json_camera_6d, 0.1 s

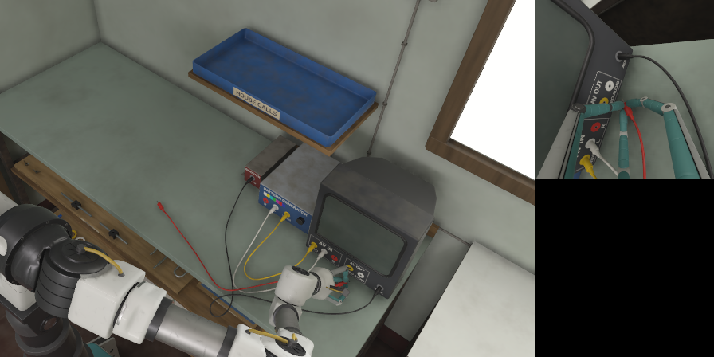R 218 299 1457, 52 16 84, -60 76 23, 7, tips 0 -8 198, 11 4 199, -11 3 199. Base. Camera 1283, 8 -66 -74
{"arm": {"position": [0.218, 0.299, 1.457], "rotation": [0.602, 0.626, -0.495, -0.601, 0.764, 0.235], "gripper": 0.007, "thumb": [0.000, -0.008, 0.198], "index": [0.011, 0.004, 0.199], "middle": [-0.011, 0.003, 0.199]}, "base": [0.000, 0.000, 0.000]}

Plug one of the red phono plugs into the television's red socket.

{"arm": {"position": [0.236, 0.308, 1.451], "rotation": [0.582, 0.636, -0.506, -0.612, 0.753, 0.242], "gripper": 0.000, "thumb": [0.000, -0.006, 0.197], "index": [0.001, 0.000, 0.196], "middle": [-0.003, 0.002, 0.196]}, "base": [0.000, 0.000, 0.000]}
